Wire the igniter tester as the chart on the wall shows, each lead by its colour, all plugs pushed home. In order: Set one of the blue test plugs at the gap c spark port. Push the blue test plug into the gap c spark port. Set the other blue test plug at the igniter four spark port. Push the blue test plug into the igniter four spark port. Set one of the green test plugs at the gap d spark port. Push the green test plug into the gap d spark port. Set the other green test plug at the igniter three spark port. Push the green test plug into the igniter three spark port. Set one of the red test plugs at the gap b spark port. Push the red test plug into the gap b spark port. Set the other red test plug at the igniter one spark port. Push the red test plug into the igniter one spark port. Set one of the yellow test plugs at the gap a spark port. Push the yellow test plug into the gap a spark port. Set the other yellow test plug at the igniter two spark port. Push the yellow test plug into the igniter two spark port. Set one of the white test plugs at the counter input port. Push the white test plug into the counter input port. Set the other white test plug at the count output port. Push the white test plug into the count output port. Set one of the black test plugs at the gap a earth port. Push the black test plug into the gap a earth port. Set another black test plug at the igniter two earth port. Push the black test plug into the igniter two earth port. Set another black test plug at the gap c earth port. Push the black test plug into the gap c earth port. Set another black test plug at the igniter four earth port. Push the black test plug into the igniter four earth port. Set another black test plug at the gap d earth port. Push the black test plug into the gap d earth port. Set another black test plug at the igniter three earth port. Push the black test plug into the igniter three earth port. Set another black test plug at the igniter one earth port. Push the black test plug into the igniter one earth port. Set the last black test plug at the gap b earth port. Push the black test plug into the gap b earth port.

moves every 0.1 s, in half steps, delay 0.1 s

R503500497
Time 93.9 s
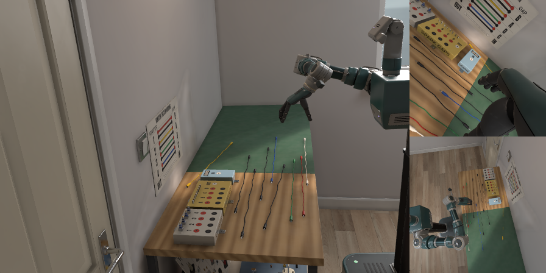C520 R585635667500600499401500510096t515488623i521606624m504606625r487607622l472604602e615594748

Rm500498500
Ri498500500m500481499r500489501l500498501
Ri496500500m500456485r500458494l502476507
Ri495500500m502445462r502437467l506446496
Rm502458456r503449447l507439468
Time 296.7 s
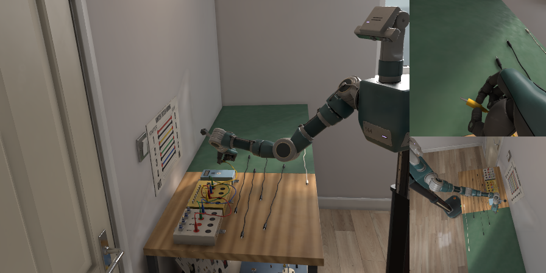C520 R504693704479596518563499578001t518535606i519556608m507545565r490542559l479541553e570656631

R488438451490468485500
R486446445490466485500
R485456442490466485500
R485462442489466483500
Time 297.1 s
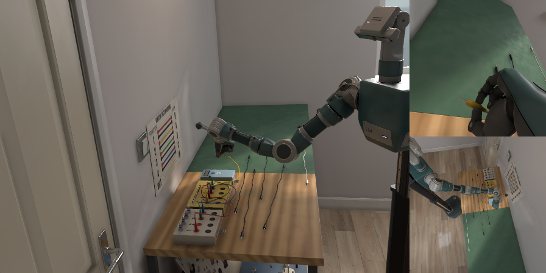C520 R500682693487599507543499590000t518535606i519556608m507545565r490542559l479541553e568655626

R486468439493466481500
R487472441496466482500
R487476441497466482500
R487478443497466480500
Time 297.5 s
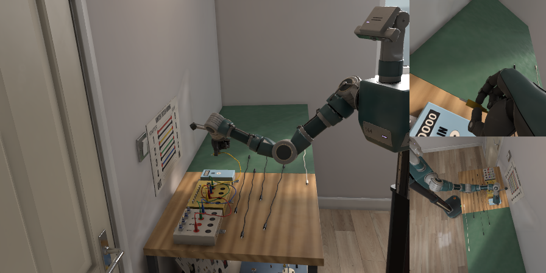C520 R497676681500600501519499598000t518535606i519556608m507545565r490542559l479541553e566654622

R489480442497466480500
R489482442497466482500
R489484442499468481500
R490486444499468481500
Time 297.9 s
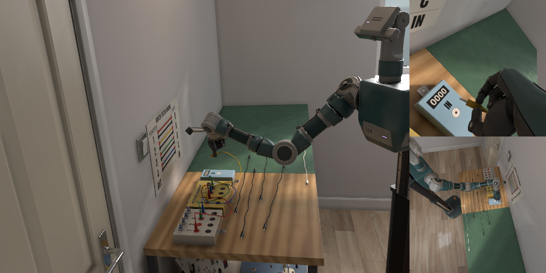C520 R495673670512599501498500600000t518535606i519556608m507545565r490542559l479541553e565652618

R490488446502466482500
R492490443504466482500
R492490443506466483500
R492490443508466482500
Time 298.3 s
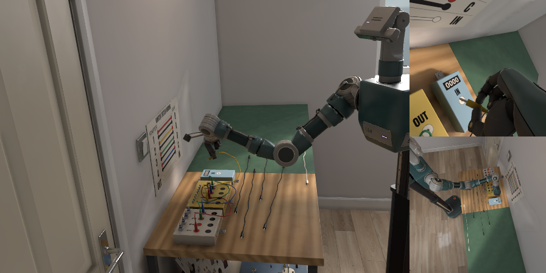C520 R493671659525597507474500597000t518535606i519556608m507545565r490542559l479541553e565652614

R494492445508466482500
R496492444506466483500
R496494444506468483500
R496494444509468484500
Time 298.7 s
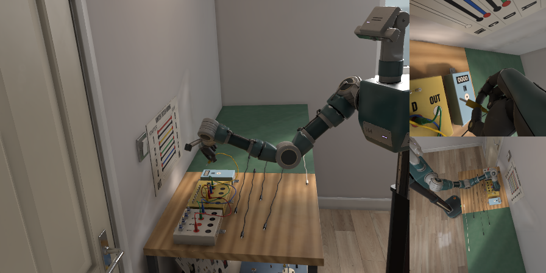C520 R491669648534592520451500587000t518535606i519556608m507545565r490542559l479541553e566653609

R496496444511466485500
R498496443514466486500
R500498442515466488500
R498498443515466488500
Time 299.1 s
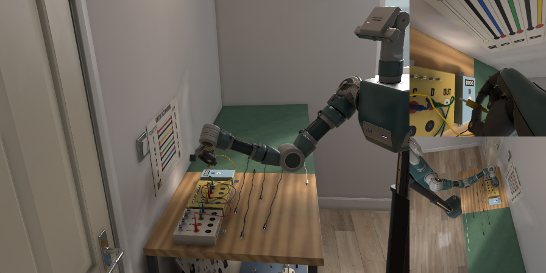C520 R490668636537585538429499571000t518535606i519556608m507545565r490542559l479541553e569654605

R498498443515466488500
R500498442515466488500
R502498442515468490500
R501500440516468492500
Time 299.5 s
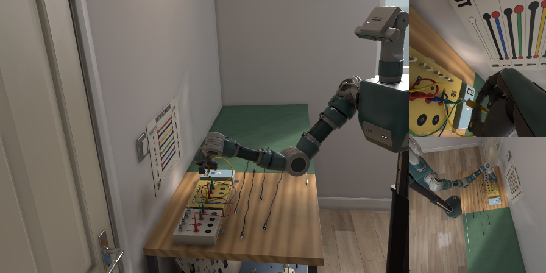C520 R489668625532576556414499551000t518535606i519556608m507545565r490542559l479541553e572657601

R498502439518466491500
R498502439519466493500
R500502438519466495500
R500502438518466496500e513512500
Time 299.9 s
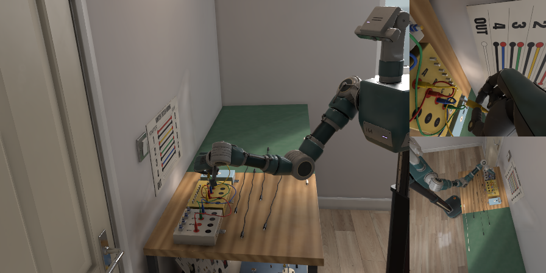C520 R488668614523567570405499532000t518535606i519556608m507545565r490542559l479541553e576660598

R500502436518466496500e505508509
R498504437519466495500e506506504
R496506433520468497500e504504500
R495504429519468499500e498500507
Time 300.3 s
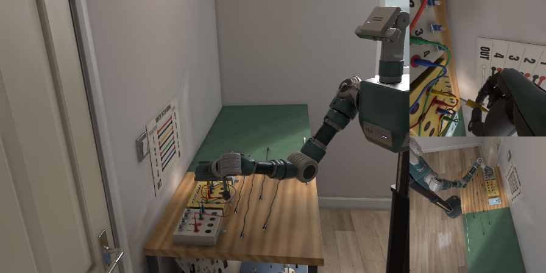C520 R486668602506556583400500508000t518535606i519556608m507545565r490542559l479541553e577661599

R491504429520466501500e491496510
R486506428519466499500t501504499l500500499e486490509
R481510426519466499500t501505498i500496498m500500499r500500499e484486497
R475512426517468500500t501506498i500495498r500501498l500501498
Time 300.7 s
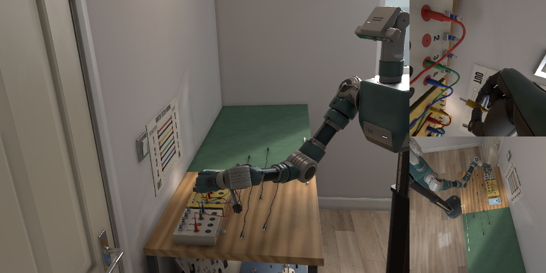C520 R482669587486543589401501484000t518535606i519556608m507545565r490542558l478541553e575660600

R472516431515470501500t501506497i501494497m500500498
R470520443513474501500t501507497
R480530463511482500500i501493496
R488536479506488500500r499500499
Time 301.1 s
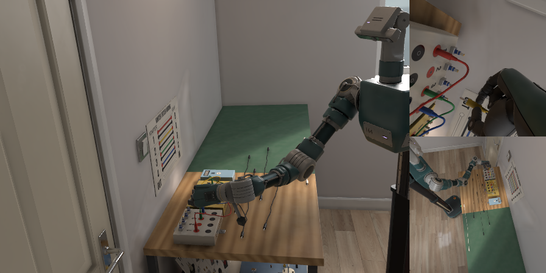C520 R475674574467532589407504464000t518536606i519556608m507545563r490543557l478542551e573657596

R497534491i501493497
R501526497t501504498i501496498
R504512499t501503499
Rm500500501r500500501l501500501
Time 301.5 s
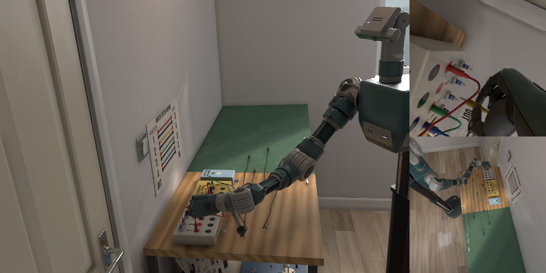C520 R474680572465531588408505462000t518535606i519556608m507545563r489543556l478542551e574657595

hold
Rm500500502l501499501
hold
hold
R503498501
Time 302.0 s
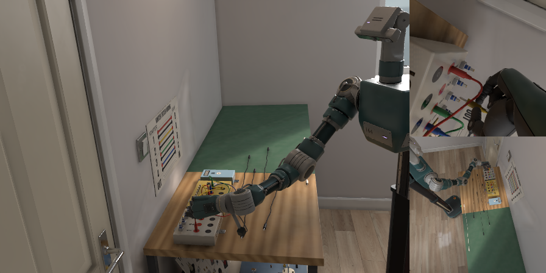C520 R474680573465532588408505462000t519535606i519556608m507545565r490543557l479541552e574657595

hold
hold
hold
hold
hold
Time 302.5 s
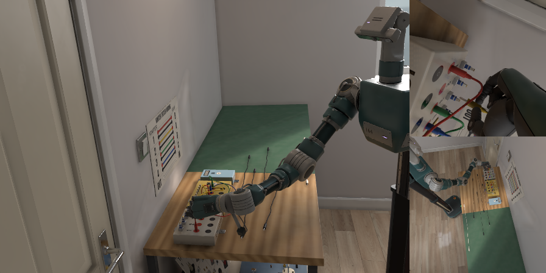C520 R474680573465532588408505462000t519535606i519556608m507545565r490543557l479541552e574657595

hold
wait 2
R503512497504500499500
R505526496505500496500e493488492
R505530496e490486495
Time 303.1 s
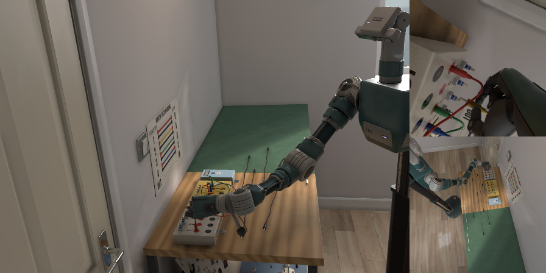C520 R474683572465530589408507462000t519535606i519556608m507545565r490543557l479541552e573656595

R502524499501500497500t499504498r500500501e490488497
R503520501
R503516501
R504512499
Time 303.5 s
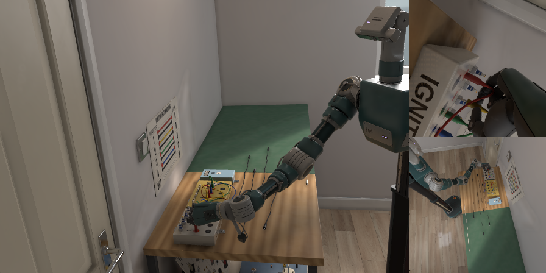C520 R474687573466530589408508462000t518535606i519556608m507545565r490543558l479541552e573655594

R503508497
R503504497
Ri501495498
Rt501505498i501495497m500500499r500500499
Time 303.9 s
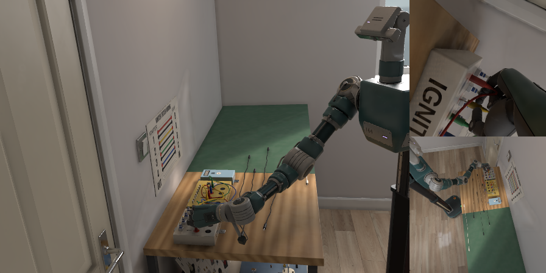C520 R474688572466530589408508462000t517535606i519556608m507545565r490543558l479541552e572655594

Ri501494497l500501499
Rt501507497i501493496m500500498r500500498
R504496499i501492496
R504492499t501508496i501492495r500501499
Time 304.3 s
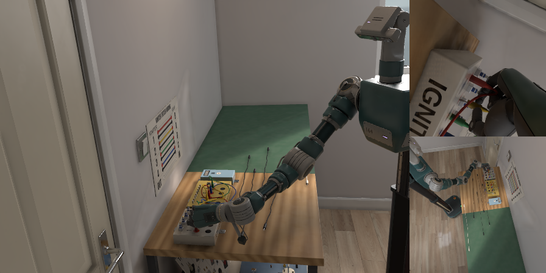C520 R474688572466531589408508462000t517535606i519555608m507545564r490543557l478542551e572655594

R503490497t501507497i501493496
R504494494t501504498i501495497
R504498494i501496498e491488499
R503502497m500500501r500499501l500500501e488488502
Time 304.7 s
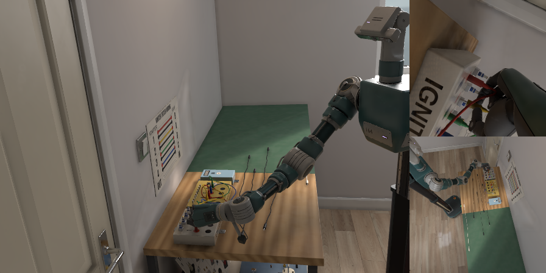C520 R474687572466531589408508462000t517535606i519555608m507545563r490543556l478542551e572654594

R502504499
R502506499
R504504499m500500501
hold
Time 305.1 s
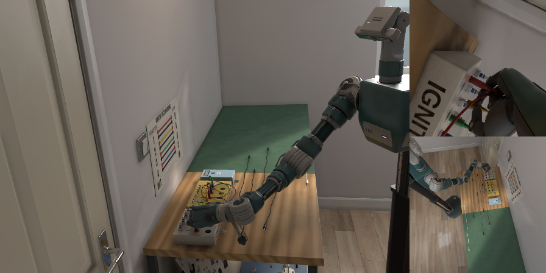C520 R473688572466531589408508462000t517535606i519555608m507545564r490542557l478542552e571653594

Ri501495497
Rt501506498i501494497m500500499r500500499
Rt501508496i501492495
Rt501513493i502487492
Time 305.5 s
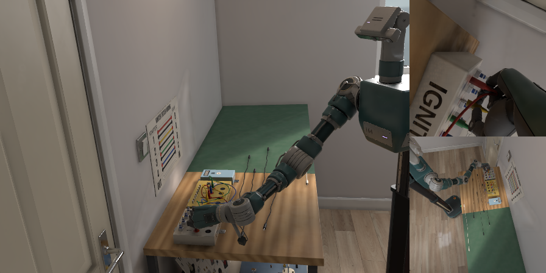C520 R473689572466531589408508462000t517535606i519555608m507545564r490542557l478542552e571653594

R504500499t502519489i504482488
R504502499l501500499
R504506500i504482487m500500499r500501499
R506508500t503519488l500500499
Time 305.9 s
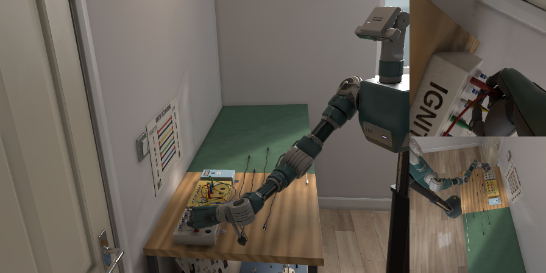C520 R473689572466531589408508462000t517536606i519555609m507545564r490542556l478542551e571653594

R506510500i504481487
R506510498
R504508499
hold
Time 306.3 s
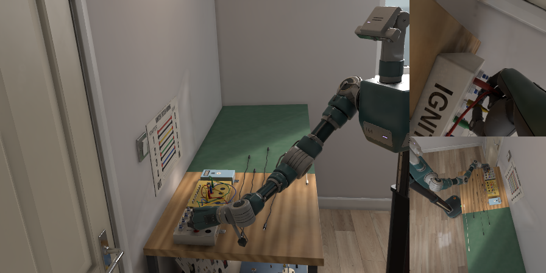C520 R473690572466531589408507462000t517536606i519555609m507544563r490543556l478542551e571653594

R506508498
hold
hold
hold
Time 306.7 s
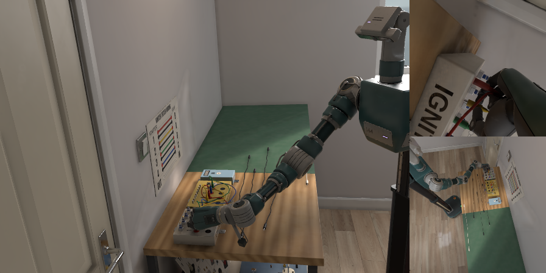C520 R473690572466531589408507462000t516536606i519555609m507544563r490543556l478542551e571653593

hold
R506500498m500501500
R506494498t503514492i503486490m500500502r500499502l501500501
R504492499t502504497i501497496m500499507r500499504l501499503
R504492499501500502500t501498500i500505499m499500508r500497507l501497506
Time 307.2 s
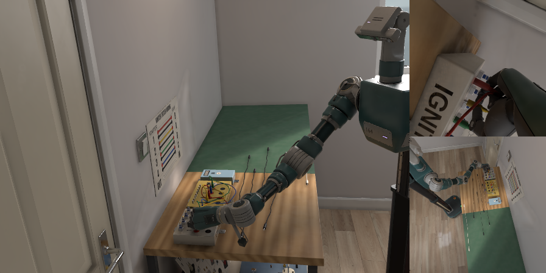C520 R474690572466531589408508462000t517536606i519555609m507545564r490542557l478542551e571654594

R504486500496500506500t500497500i499506499m499500507r500498508l501498507
R503482503490500508500t499496500i499506500l500499505
R502480506488500509500i499503500m500500504r500500502
R502482506488500509500t500499500i499500500m500500502r500500501l500500501
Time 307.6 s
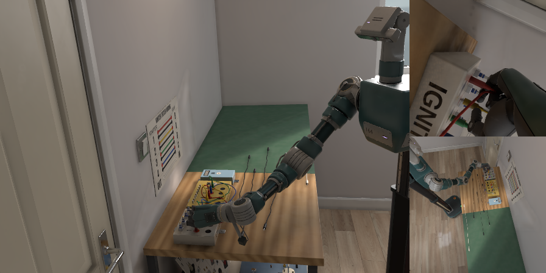C520 R474687572464534587408501461005t517532606i518562608m506544573r490540565l478539559e572656597

R503488503491500505500i500499500
Rt500501500
hold
Rt500502500i500497500
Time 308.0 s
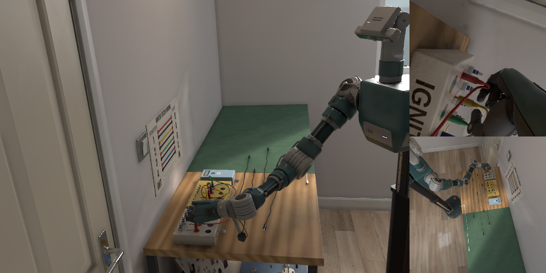C520 R474686573463537586408498461005t517533606i518561608m506544574r490540566l479539559e572657599

Rt500504500i500495500
Ri501495500
Rt500503500i501495500
Ri501495500
Rt500501500i500495500
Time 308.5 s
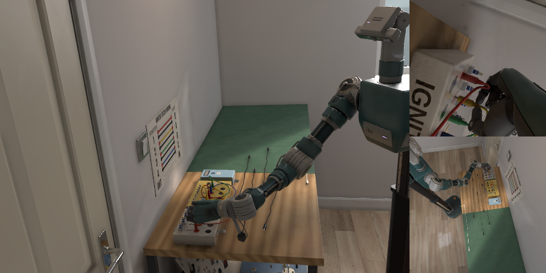C520 R474686573463536586408498461000t518537606i519556608m506544574r490540566l479539559e572657599

Rt500500499i500497498
Rt501509494i502490493m500500498r500500498l500500498
Rt502517490i503484489m500500497r500500497l501500497
Rt503518489i504483488m500500497
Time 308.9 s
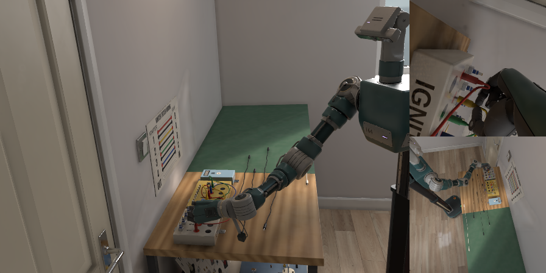C520 R474686573463536586408498461000t518537605i519552607m506544572r490540564l479539558e572657599

Rm500500497r500500497l501501497
Rt502516491i503485490m500500497r500500497
Rt501512494i502489493m500500497l500500498
Rt501508496i502492496m500500497r500500497l500500498
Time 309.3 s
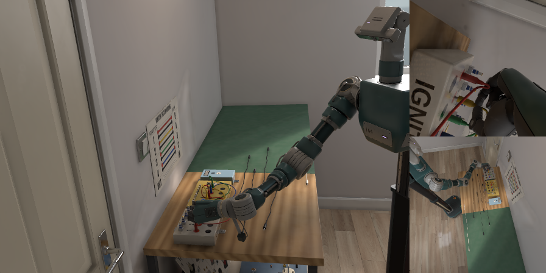C520 R474686573463536586408498461000t517538606i519552608m506544569r490540561l479540555e572656599

Rm500500497l500500498
Rt501509495i500490494m500500497r500501497l500501498
Rt501511494i498488492m500500497l500501498
Rt501513493i498487491m500500497
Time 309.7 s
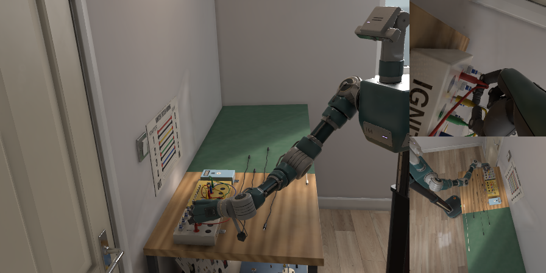C520 R474686573463536586408498461000t518538606i522553609m506544565r490541558l479541552e572656599

R504502499t502516491i501484488m500501498r499501499l500501499
R504506499t502512493i502487491m500501498r499501499l500501499
R504510500t502510495i502490493
R504514500t503512494i503488492r500501499
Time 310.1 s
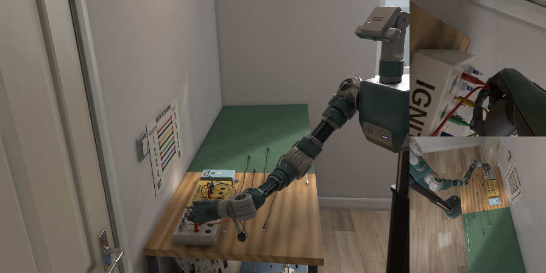C520 R474686573463536586408497461000t516538606i519552608m506545562r490542556l478542551e572656599

R504518500t503513493i503487491r500502499
R504520500t503515491i503485489
R505522502t504517490i504484488m500500501
R505520502t504518489i504482487
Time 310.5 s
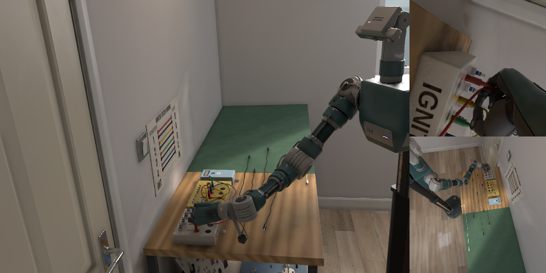C520 R474688573463536585408497461000t516538606i519552608m506545562r490543556l478542551e572656598

R505524502
R507528502
R508530504
R508530504501500497500
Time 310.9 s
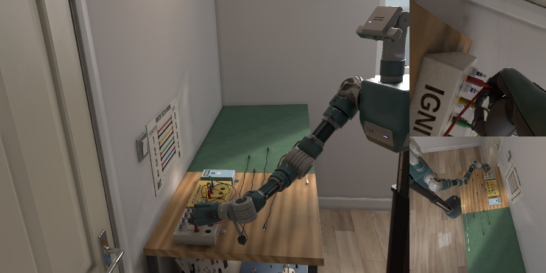C520 R474688572462536585408496461000t514538606i519553609m506545563r490543556l478542551e572656597

hold
hold
R506522504t506516490i504484487r500500501l500500501
R506514504t505508495i502493493m500499504r500498504l501498502
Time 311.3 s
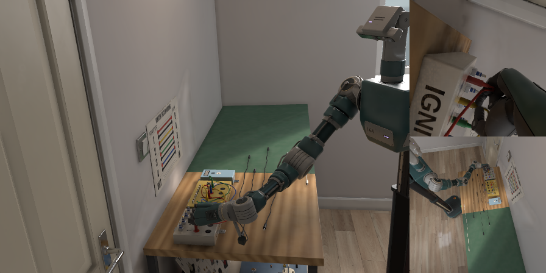C520 R474688572462536585408496461000t514538605i519553608m506545563r490543556l478542551e572656598

R506508504t504496501i500506498m500497506r500497508l500499504
R505502502t503491502i498511500m500499510r500498505l500498505
R509492495t502489502i497512500m500499507l500499504
R511474485m500501505r500500502l500500502
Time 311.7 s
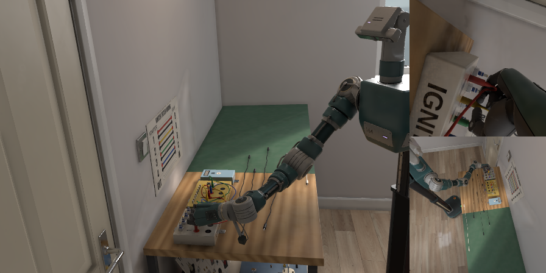C520 R474688572463536586408498461009t518530607i518564608m506543573r490541562l478539556e573657598

R515458477t500498500i500502500l501500502
R517450472r500500502
R519438465r500500502
R519426459r500500502l500500502
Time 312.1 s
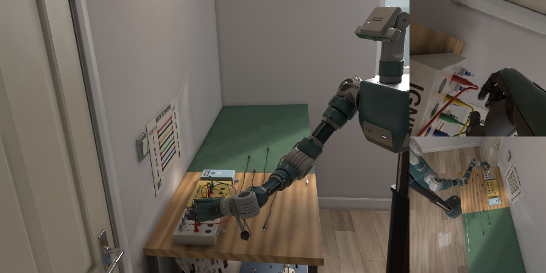C520 R477679567463536585408498461010t518529607i518565608m506543574r490540565l479539558e573656597

R520420456
R521424460e478468482
R514452475e479472495
R506480493
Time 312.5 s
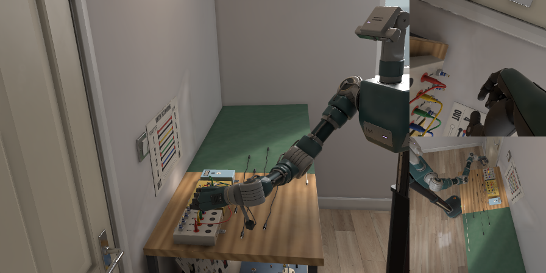C520 R480664559463536586408498461010t518529607i518565608m506544574r490540566l478539560e570651594

hold
hold
hold
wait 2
R503502497
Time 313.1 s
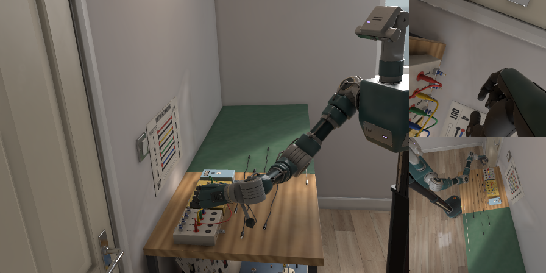C520 R480664559463536586408498461010t518529607i518565608m506544574r490540566l478539560e570651594

hold
hold
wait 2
B498497500
B495492500
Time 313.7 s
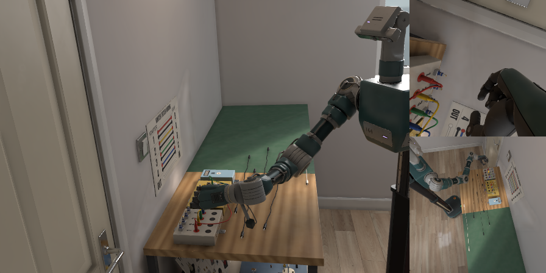C520 R480665559463536586408498461010t518529607i518565608m506544574r490540566l478539560e570651594

B492486500
B489480500
B485474501
B482469501
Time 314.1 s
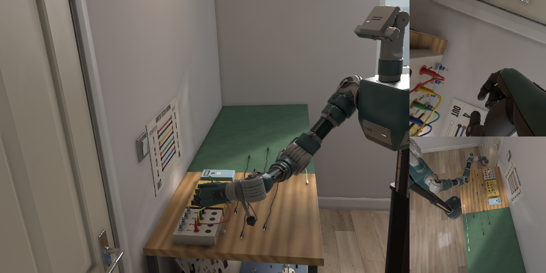C520 R482665567463536586408498461010t518529607i518565608m506544574r490540566l478539560e571651602

B479464501
B476460500
B473456501
B471452501
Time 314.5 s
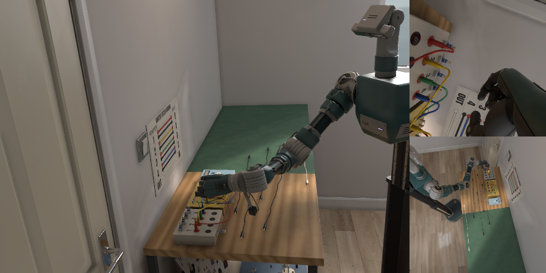C520 R485665583463536586408498461010t518529607i518565608m506544574r490540566l478539560e575651621

B470448501
B468445501
B466442501
R503498501 B465440501
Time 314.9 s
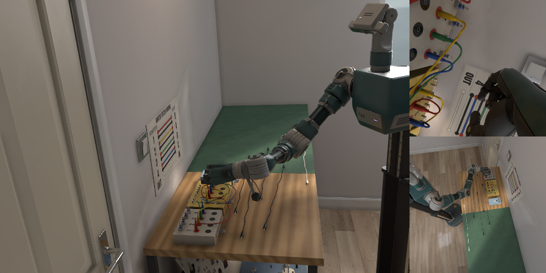C520 R491665607463536585408498461010t518529607i518565608m506544574r490540566l478539560e580651646

B464438501
B463437501
B463437501
B463437501
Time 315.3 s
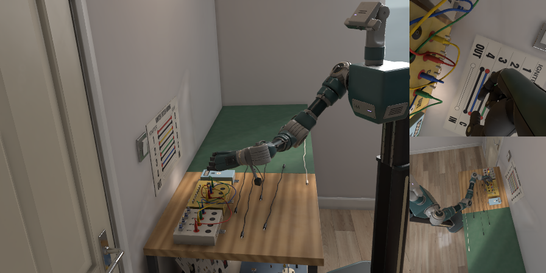C520 R497665637462536585408498460010t518529607i518565608m506544574r490540566l478539560e586651676

B464438501
B464439501
B465441501
B466442501
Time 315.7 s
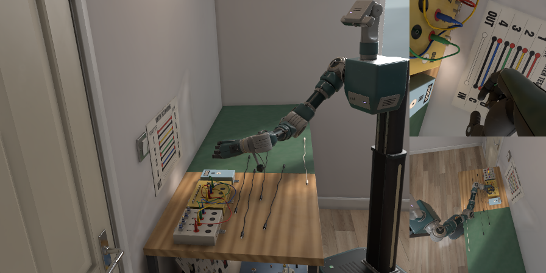C520 R503665669462536585408498460010t518529607i518565608m506544574r490540566l478539560e592651704

B468445501
B470448501
B472452501
B474456501
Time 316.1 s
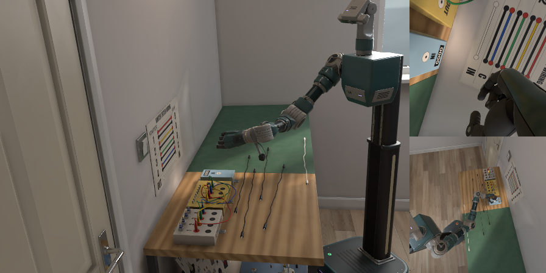C520 R508665694462536585408498460010t518529607i518565608m506544574r490540566l478539560e597651729

B477461501
B480466501
B483471500
B485476500
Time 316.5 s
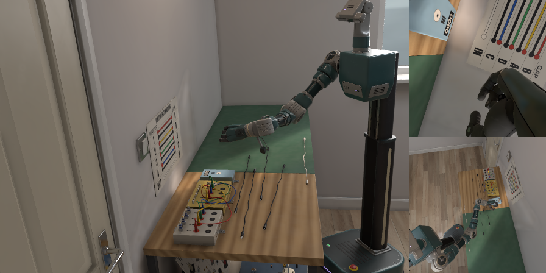C520 R511665710462536585409498460010t518529607i518565608m506544574r490540566l478539560e600651746

B489481500
B492486501
B496492500
hold
